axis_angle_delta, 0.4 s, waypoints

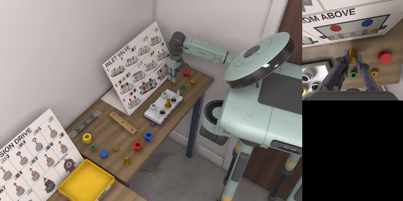R 529 -386 803, 0 0 -100, -42 -91 0, 17. Base. Camera 175 967 2178, 22 -63 -75, -94 -35 2

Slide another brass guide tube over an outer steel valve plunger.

position: -0.7 2.3 6.2; rotation: 0.25 0.04 0.97 1.8; gripper: 0.8
base: 0.0 0.0 0.0
